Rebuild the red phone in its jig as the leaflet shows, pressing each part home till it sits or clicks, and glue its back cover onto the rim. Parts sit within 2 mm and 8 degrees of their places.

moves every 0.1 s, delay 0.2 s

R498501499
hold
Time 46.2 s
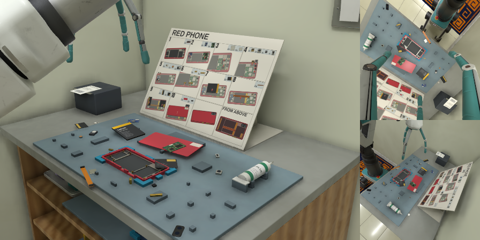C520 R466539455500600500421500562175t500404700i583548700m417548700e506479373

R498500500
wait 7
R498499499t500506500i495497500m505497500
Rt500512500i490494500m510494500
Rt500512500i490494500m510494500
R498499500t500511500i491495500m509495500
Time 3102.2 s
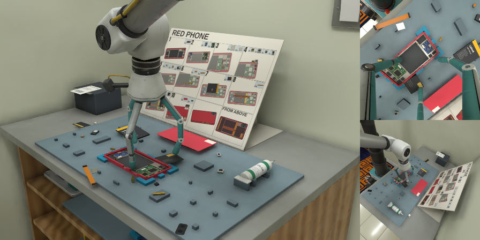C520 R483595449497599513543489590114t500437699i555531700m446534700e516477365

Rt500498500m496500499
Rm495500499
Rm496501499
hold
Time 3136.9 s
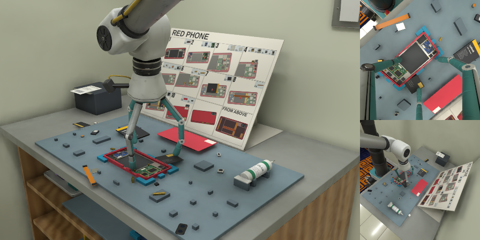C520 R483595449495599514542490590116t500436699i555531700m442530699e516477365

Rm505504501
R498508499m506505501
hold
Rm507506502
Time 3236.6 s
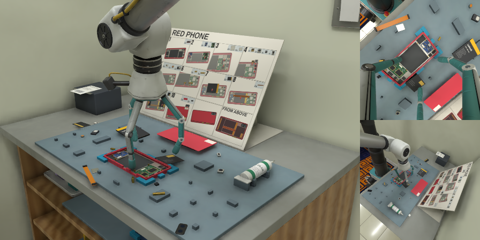C520 R483594448495599515545489589115t500436700i555531700m445532699e517476364

R497511501500497500500
R496508502500495500500
R496507501500495500500
Rt500501501
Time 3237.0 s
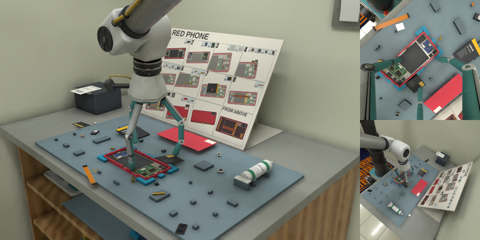C520 R483596448495599514544489589115t500435699i555531700m445532699e517476365

hold
hold
R498506499502500499500
Rt500501501
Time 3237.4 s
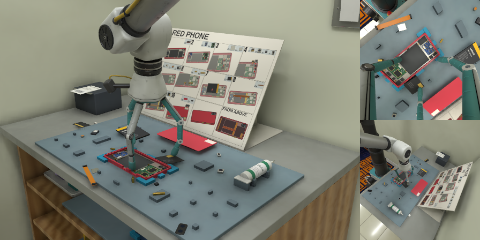C520 R483596449494599512540491591115t500435699i555531700m445532699e517475367

hold
hold
Rt500501501
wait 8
R499505499
R500500498503503499500
R501495497503506498500
R501494498503506498500
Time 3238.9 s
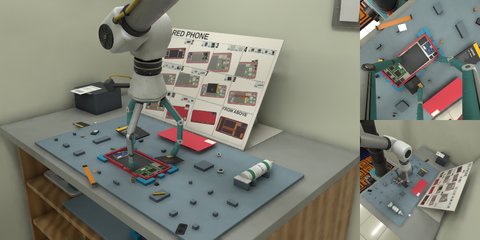C520 R483596449494599512540492591115t500436700i555531700m445532699e516475367

hold
Rt500500499
R498499500t500499499
hold
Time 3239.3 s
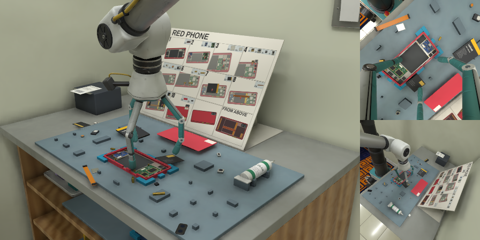C520 R483594448496599514545489589114t500437700i555531700m445532699e517475365

hold
hold
R498506499
R498510500
R497511500500497500500
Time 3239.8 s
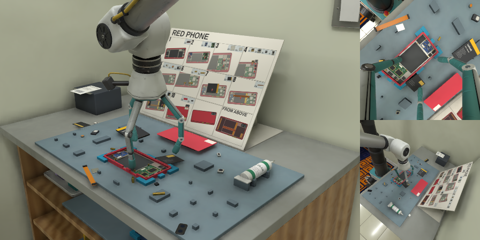C520 R483594448496599515545489589115t500436699i555531700m445532699e517475364

R496508501500494501500
R496507501
Rt500500501
hold
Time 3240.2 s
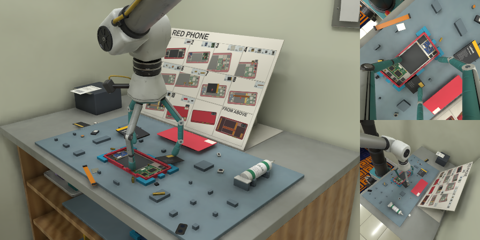C520 R483596449494599514541490591115t500436699i555531700m445532699e517476365

R498506499501500499500
Rt500501501
hold
hold
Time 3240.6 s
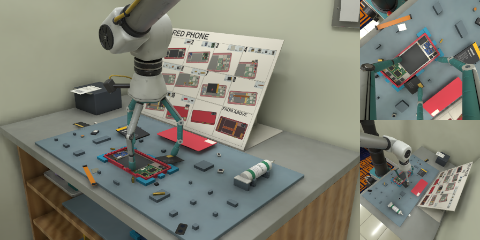C520 R483596449494599512540491591115t500436699i555531700m445532699e517476367

Rt500500501
hold
hold
Rt500500501
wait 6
R498505499
R500500498503503498500
R501495497503506498500
R501494497503506498500
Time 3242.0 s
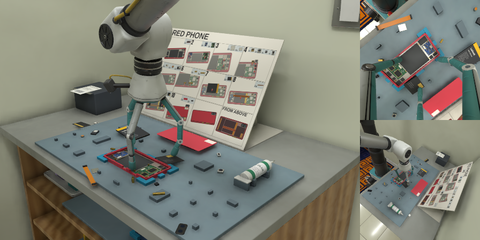C520 R483596449494599512540492591115t500436700i555531700m445532699e516476367

hold
R498498499t500500499
hold
hold
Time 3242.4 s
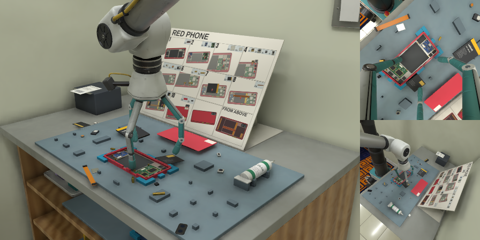C520 R483594448496599514545489589115t500436700i555531700m445532699e517476364

hold
R498505499
R498509500e499502506
R497511500500497501500e499500509
R496508502500494501500e499499510
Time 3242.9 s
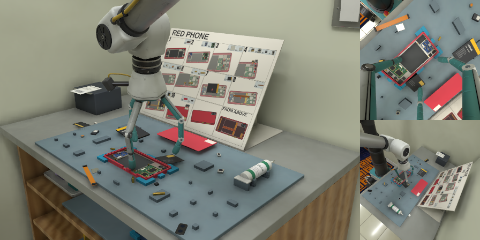C520 R483595448496599515545489589115t500436699i555531700m445532699e517476364

hold
Rt500500501
R498506500501499499500
hold
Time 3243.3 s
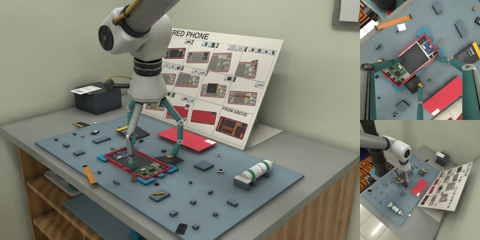C520 R483596449494599513540491591115t500436699i555531700m445532699e517475367

hold
hold
hold
hold
Rt500501501
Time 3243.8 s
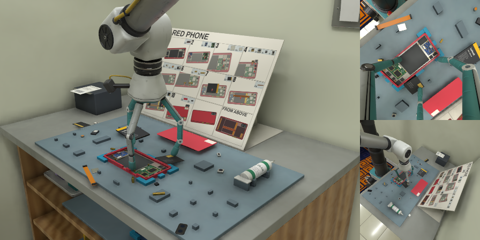C520 R483596449494599512540492591115t500436699i555531700m445532699e516475368

hold
hold
hold
Rt500500501
hold
hold
Rt500501501
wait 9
R499499498503502499500
R499493498503503498500
R500493498503503498500
Rt500500499
R498499499
